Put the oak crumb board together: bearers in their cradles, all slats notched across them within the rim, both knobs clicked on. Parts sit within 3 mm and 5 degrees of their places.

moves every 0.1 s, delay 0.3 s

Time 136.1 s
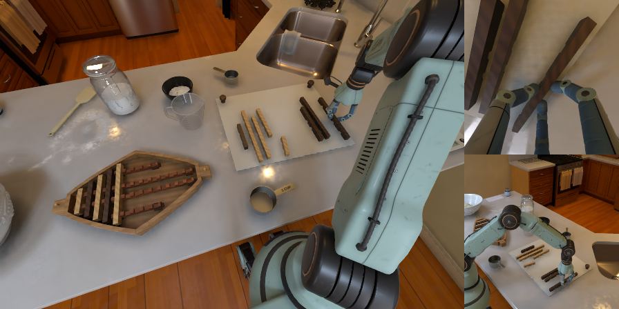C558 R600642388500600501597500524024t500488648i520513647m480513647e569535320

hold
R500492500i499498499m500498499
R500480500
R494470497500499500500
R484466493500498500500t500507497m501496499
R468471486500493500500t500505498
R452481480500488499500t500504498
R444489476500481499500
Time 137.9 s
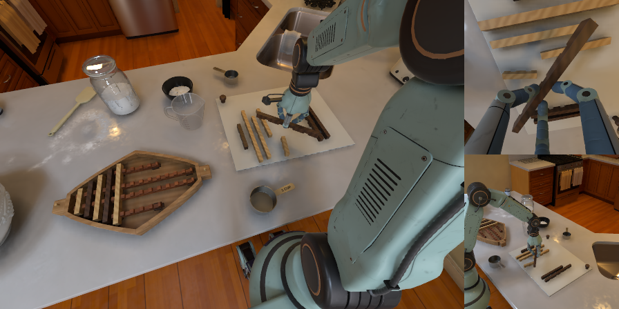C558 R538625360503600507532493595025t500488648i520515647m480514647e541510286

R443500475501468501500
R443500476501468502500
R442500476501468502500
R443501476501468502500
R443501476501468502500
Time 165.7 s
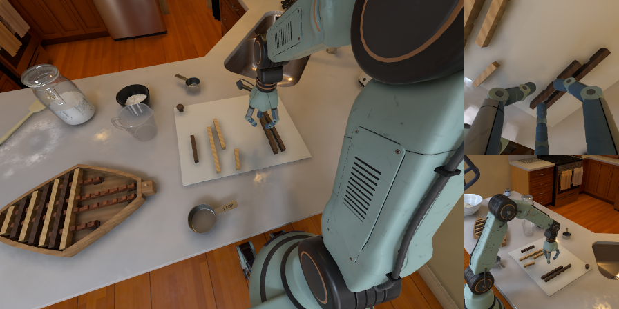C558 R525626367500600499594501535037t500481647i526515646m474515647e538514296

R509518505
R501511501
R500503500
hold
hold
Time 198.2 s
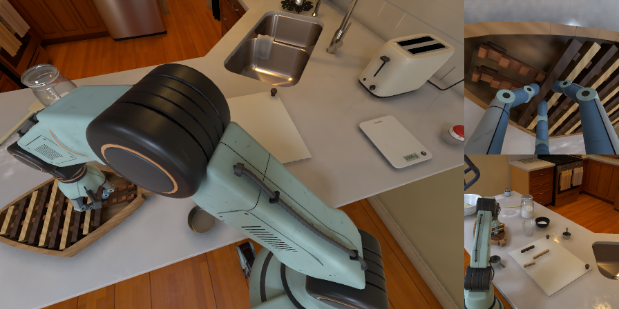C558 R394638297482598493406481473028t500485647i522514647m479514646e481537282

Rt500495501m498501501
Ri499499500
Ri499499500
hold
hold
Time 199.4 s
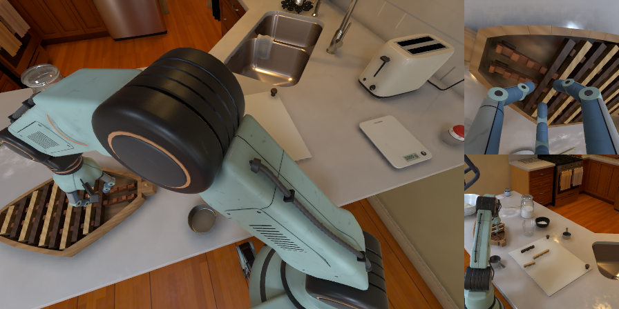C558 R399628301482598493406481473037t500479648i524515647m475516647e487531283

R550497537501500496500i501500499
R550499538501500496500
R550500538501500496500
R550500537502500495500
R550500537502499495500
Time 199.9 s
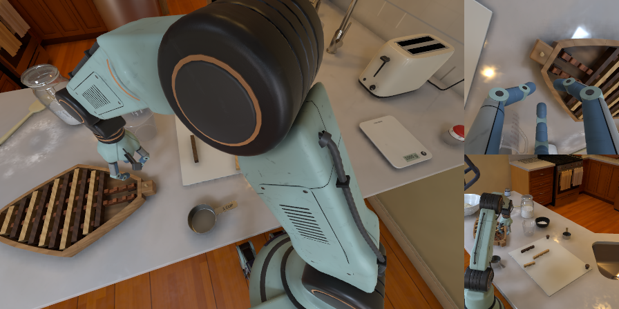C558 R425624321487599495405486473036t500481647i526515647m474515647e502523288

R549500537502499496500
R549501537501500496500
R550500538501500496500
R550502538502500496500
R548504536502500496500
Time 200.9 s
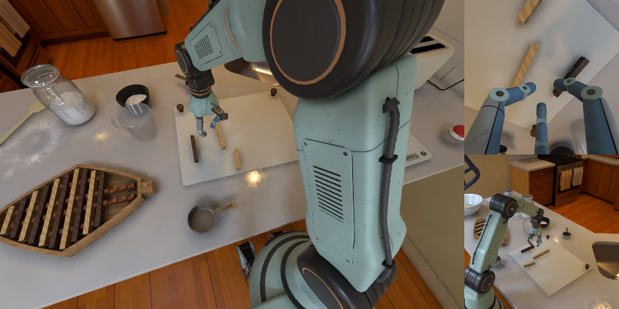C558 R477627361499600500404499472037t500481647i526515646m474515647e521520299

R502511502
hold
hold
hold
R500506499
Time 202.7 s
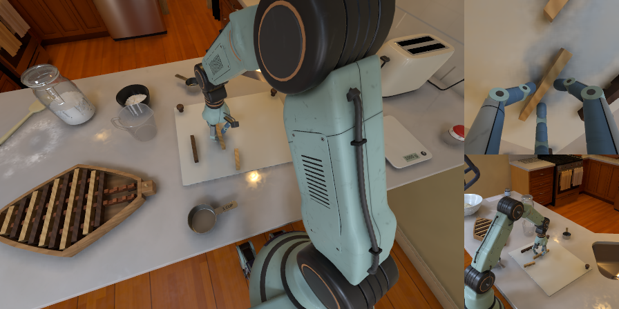C558 R481642365500600500404500472037t500481647i526515646m474515647e518526307

Rt500507498i496498499
Rt500508498i496498499m503498500
Rt500509497i495496498m504496499
Rt500509496i495494497m505494498
Rt500511494i495492497m505492497
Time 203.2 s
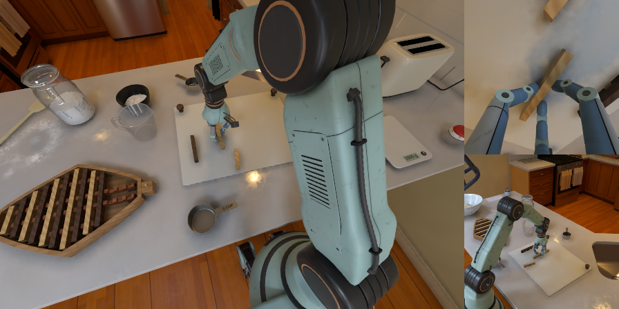C558 R481642365500600500404500472026t500487648i522514647m479514647e518526307

Rt500512493i496491497m504491497
hold
hold
R500487500
R499474499
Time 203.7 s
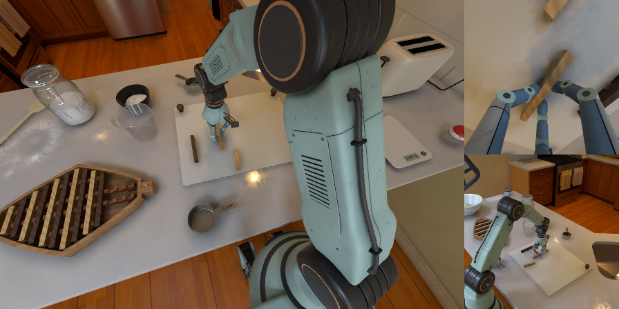C558 R481642365500600500404500472024t500488647i520514647m480513647e518526307

R491467492
R480467484499500501500
R466473473499500502500
R455484464499500503500
R449492460498500504500
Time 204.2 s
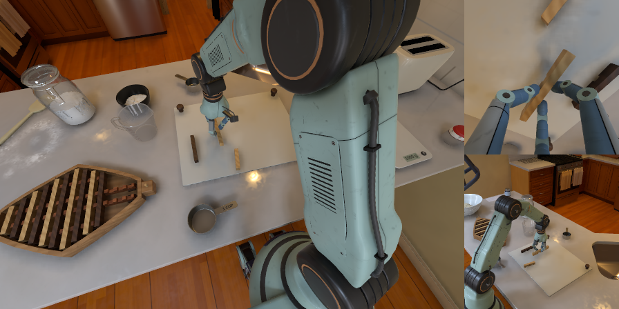C558 R477629361499600500404499472024t500488647i520513647m480513647e520521300

R448496459498500505500
R447499458498500505500
R447500458498500505500
R448500459499500505500
R448500459499500505500
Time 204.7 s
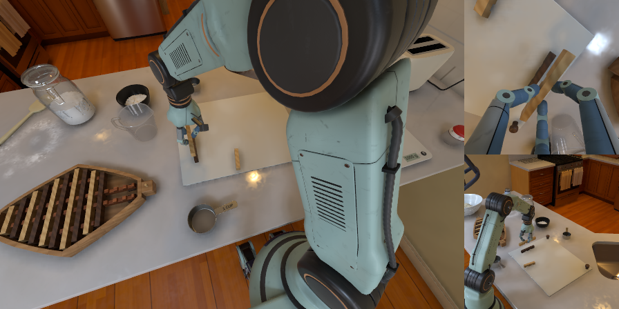C558 R453624342493600498404493472024t500488647i520513647m480513647e513519292

R447500458498500505500
R447501458498500505500
R449503459498500505500
R451504461498500504500
R456506465499500503500
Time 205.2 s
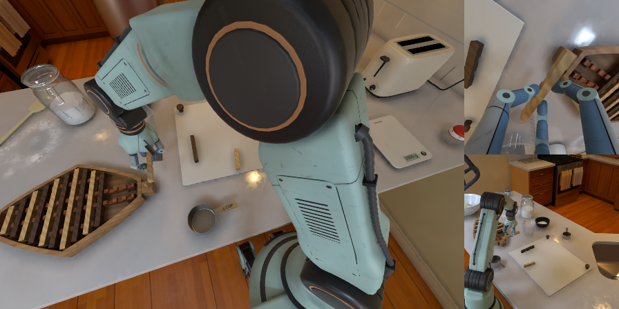C558 R422624317485599496405485472024t500488647i520513647m480513647e502522286

R464510472499500503500
R478516483
R491518493
R497512499
R499504500
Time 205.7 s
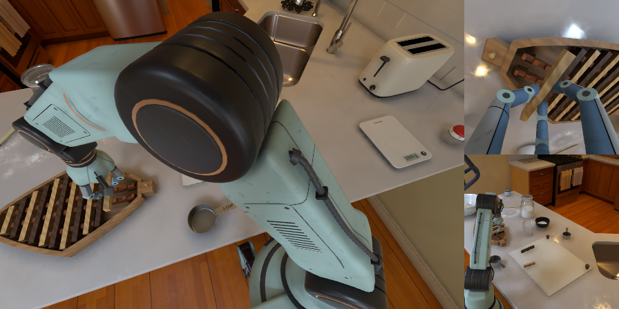C558 R403628300481598494406480473024t500488647i520513647m480513647e490529282

hold
hold
hold
R500503501
R500505500501500501500
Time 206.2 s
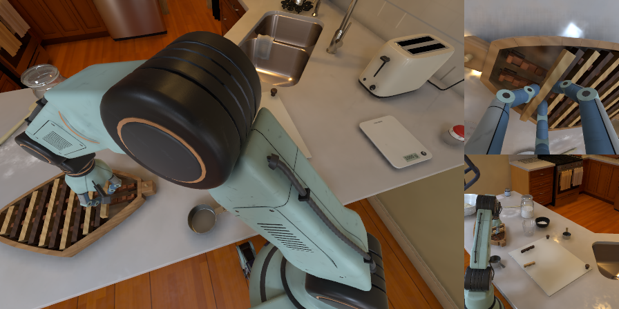C558 R401632299480598494406480473024t500488647i520513647m480513647e488530282

R500506500
R500505500
R500506500500501500500
R500506500
R500505500
R500504500
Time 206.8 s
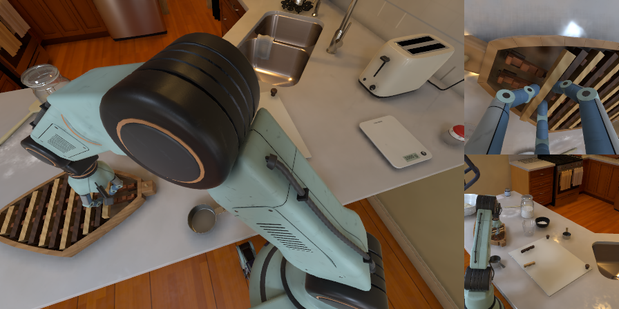C558 R401634299479598495406479473024t500488647i520513647m480513647e488531282

R499504500
R499504500
hold
R501501500
hold
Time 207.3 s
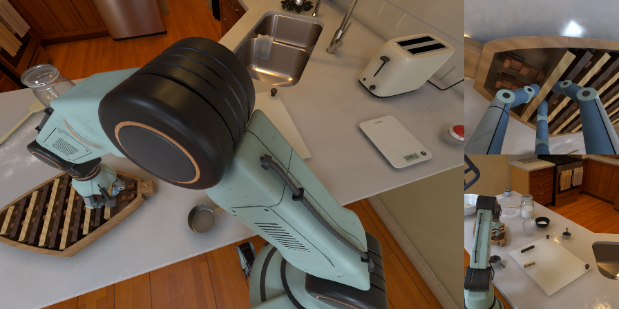C558 R401637299479598495406479473024t500488647i520513647m480513647e487532283

hold
Rt500496499i504502500m496502500
R500500500i503502499m497502499
Rt500496499
Rt500496499i504501499m496501499
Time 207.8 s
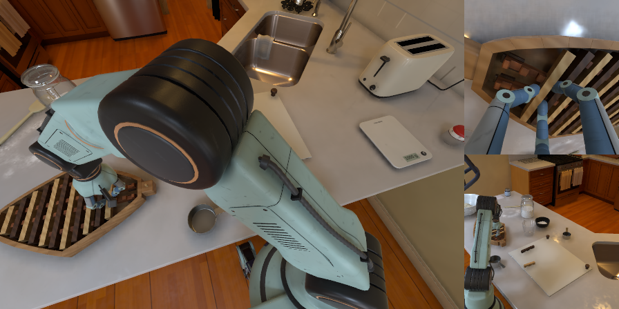C558 R401638299479598495406479473025t500488647i520514647m480513647e487532283

Rt500495501i503501501m497501501
Rt500497501
hold
hold
hold
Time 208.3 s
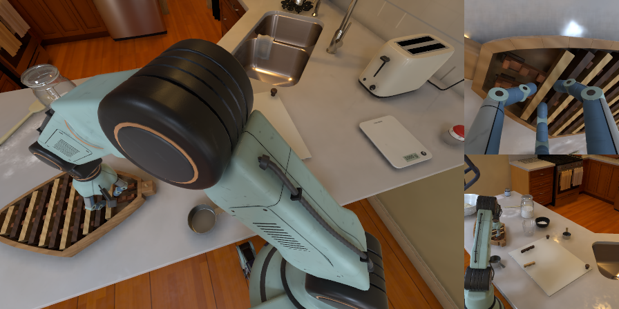C558 R401638299479598495406479473037t500481646i525516646m475516647e487532283

hold
R499501500
R497503500
R496503500
R500500500
Ri499502500m500502500
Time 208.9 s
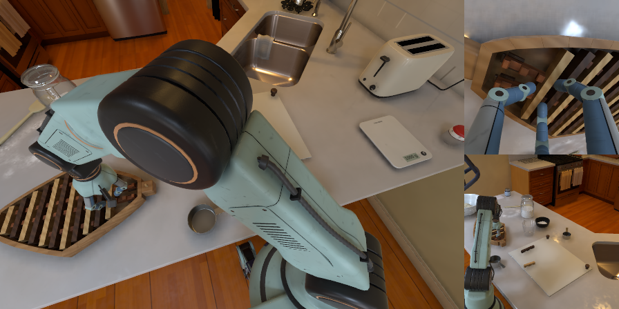C558 R400638299479598495406479473036t500481647i526515647m475515647e486532283

R501501500
hold
Ri499501500
Ri499501500
Rt500504501i501499500m504496500
Ri498496501
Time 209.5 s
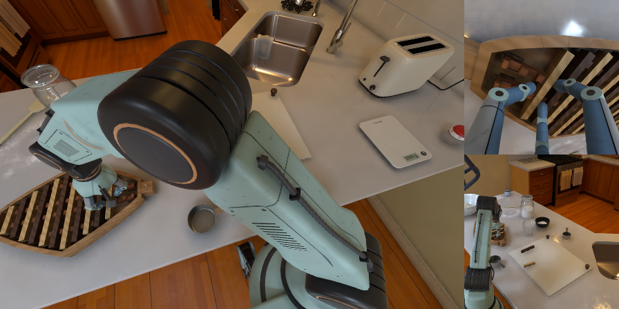C558 R401638299479598495406479473036t500481647i525516647m475516647e486532283

Rt500504501
Rt500506499m504496499
Rt500506499m505495499
Rm505495498
Rt500507498m505494498
Rt500508497m505493497
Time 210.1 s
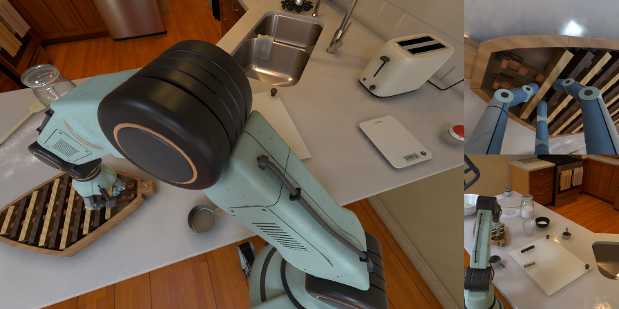C558 R400638299479598495406479473028t500487648i525515648m479513647e486532283

Rt500510496
Rt500510495m503492497
Rt500511495m502492498
Rt500511494
hold
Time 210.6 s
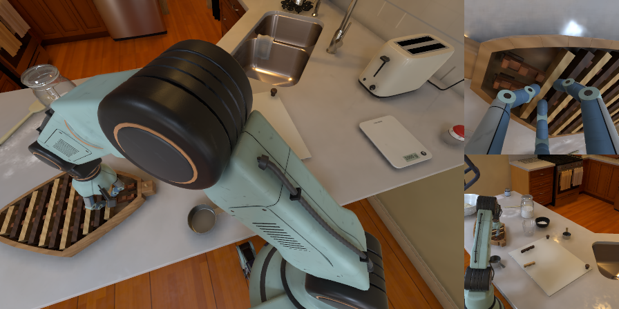C558 R401637299479598495406479473025t500489647i525515648m482512646e486532283

R500501500
R500499500
R500496500
R500493500
R500492500t500498501
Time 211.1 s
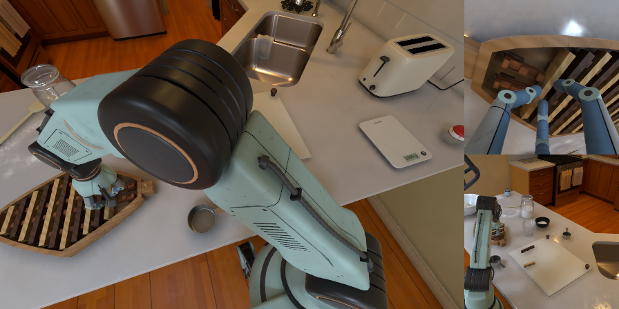C558 R401637299479598495406479473024t500491646i524516648m482513646e487532283

Rt500496502
Rt500494503i499497500
hold
Rt500501500
R500500500500500501500t500506498
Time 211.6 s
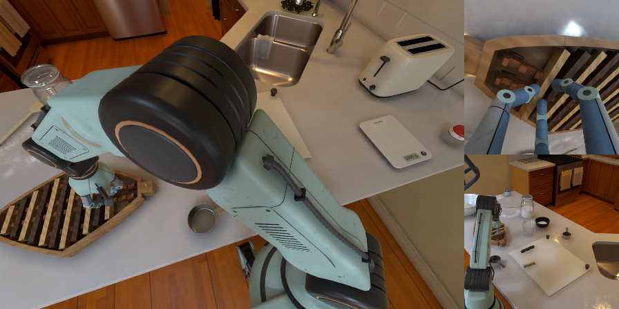C558 R401635299479598495406479473024t500486648i523512648m482510646e487531282

R501499500499500503500
R501497501498501506500
R501496501497501508500t500506496
R501496501497501508500t500507496
R501497500497501508500t500501499
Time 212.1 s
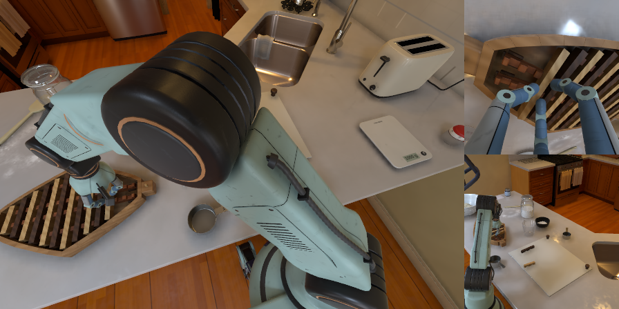C558 R401634299475597494407474474022t500488648i523511648m482509646e489530283

R501498500497501507500t500498501
R501498500499500505500t500497502
hold
R500500500500500500500
hold
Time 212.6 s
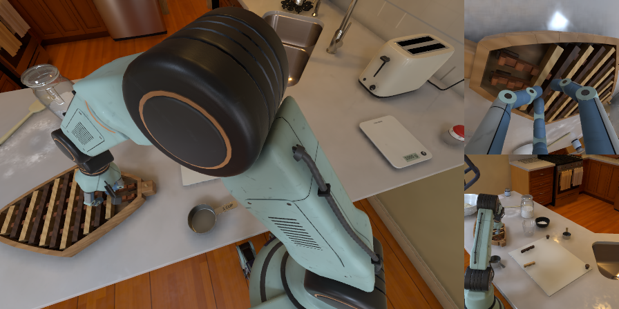C558 R401632300462592490411461477018t500491646i523511648m483504644e494526284

hold
R500488500
R503478502
R516481512501500499500
R530490524501500496500
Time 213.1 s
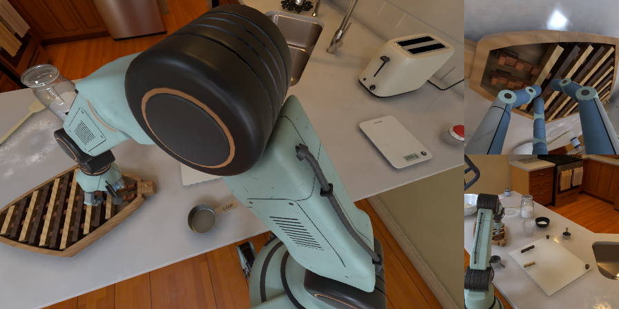C558 R401630300462592490411461477019t500490647i523511648m483504644e495526283

R541495534501500493500
R546498539502500490500
R549499540503501489500
R549499540503501489500
R550500540503500488500
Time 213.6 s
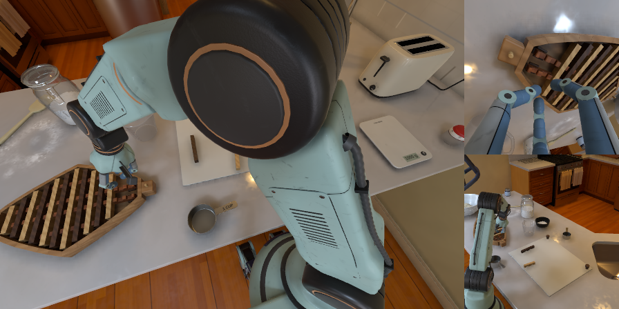C558 R418625313471595492408469476019t500491647i523511648m483504644e504521286

R549502540503500487500
R548504539503501488500
R546506538503501489500
R540509532503500491500
R532514526502500493500
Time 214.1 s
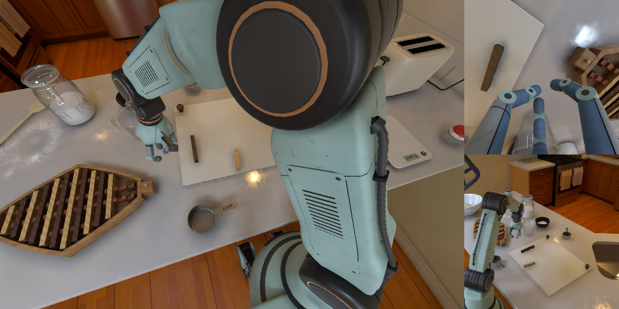C558 R445625336490599497404490476019t500491647i523511648m483504644e511520291

R519517516
R508518507
R502512502
hold
hold
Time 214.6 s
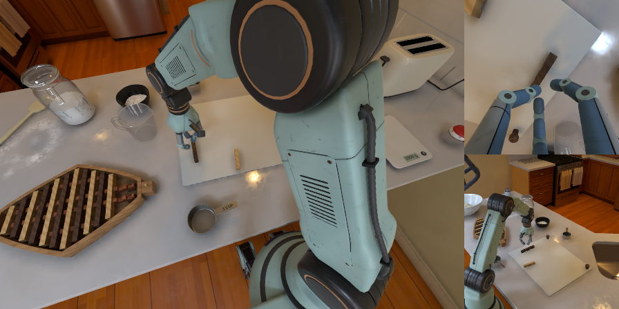C558 R459633347499600499403499476019t500491647i523511648m483504644e512522297

hold
Rt500496499i502503499m497507501
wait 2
Rt500494500i503502499m496504501
Rt500494501m495504501
Rm495504501
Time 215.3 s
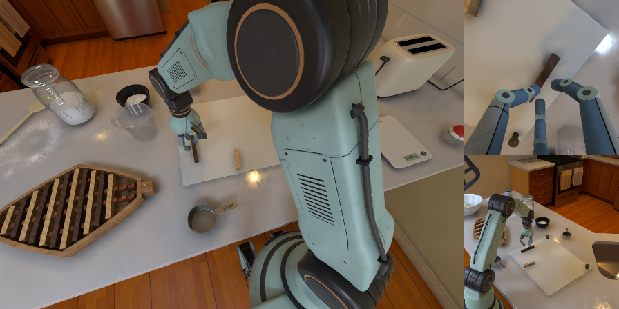C558 R459634347500600500403500476025t500487646i524513647m481510645e512522297

Rm495503501
hold
hold
R501506499
R501512498
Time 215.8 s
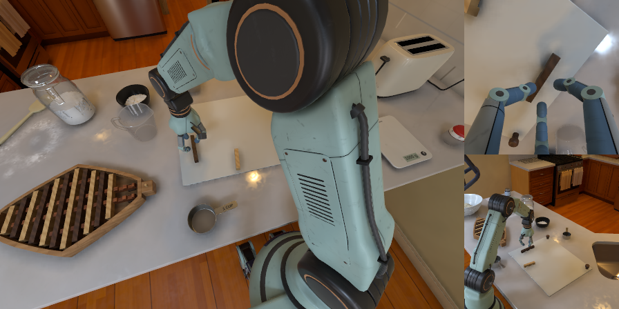C558 R459634347500600500403500476036t500481647i526515646m475515646e512522297

R500515499
R500515500
R500513500
R500510500
hold
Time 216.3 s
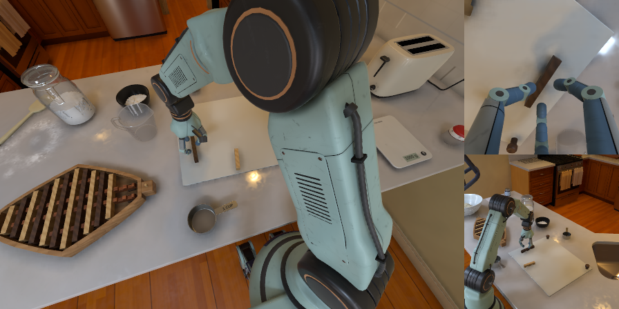C558 R459640347500600500403500476037t500481647i526515646m474515647e510524299

R500502500
hold
hold
Rt500504501i497499501m504498500
hold
Rt500504501i497498501
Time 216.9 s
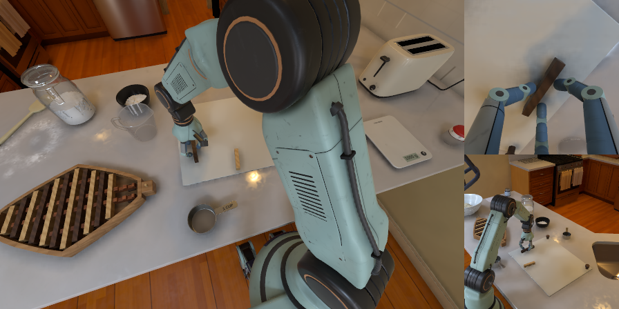C558 R459642347500600500403500476037t500481647i526515646m474515647e509525300

Rt500506499i496498500m504498500
Rt500506499i496497500m503498500
Rt500507498i495497499m504497500
Rt500508497i495496498m504496499
Rt500509497i494495498m504495499
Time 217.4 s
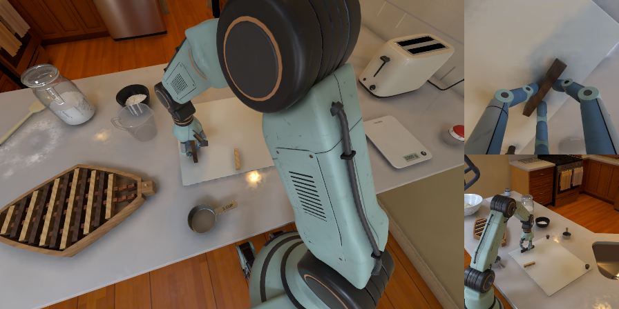C558 R459642347500600500403500476027t500487648i522514648m478514647e509525300

Rt500510496i495493498m505493498
Rt500511495i495492497m504492497
R500500500500499500500t500512494i496491497m504491497
hold
hold
R500488500
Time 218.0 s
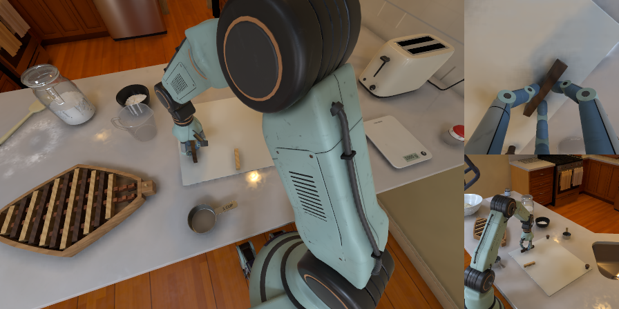C558 R459642347500600500403500475024t500488648i520513647m480513647e509525300

R499476499
R493468493
R484467486500500501500
R470473475500500502500
R459483465499500504500
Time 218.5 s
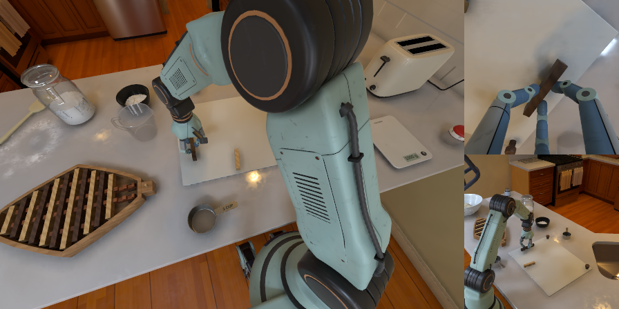C558 R459636346499600500403499475024t500488648i520513647m480513647e511522297

R454491461499499505500
R452496460498499505500
R452500459498499505500
R452501459498499506500
R453503459499499506500
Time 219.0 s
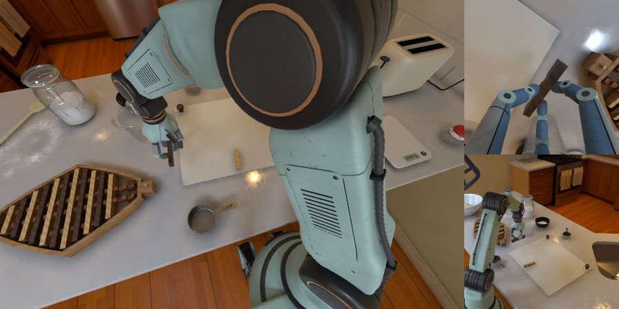C558 R439625330494600500404494474024t500488648i520513647m480513647e507520289

R455505462499499506500
R461508467
R468511474499500503500
R481515485
R493517494
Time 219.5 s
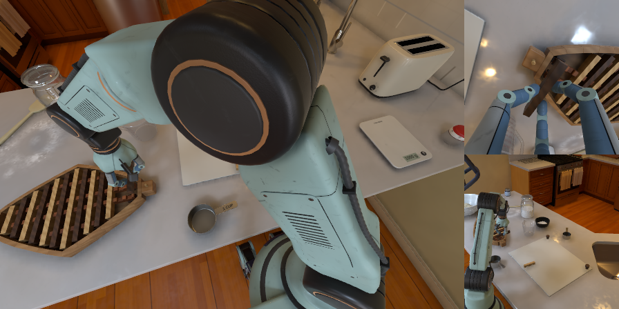C558 R413627306485599497405485473024t500488648i520513647m480513647e496525283

R499512499
hold
hold
hold
R500501500499499501500
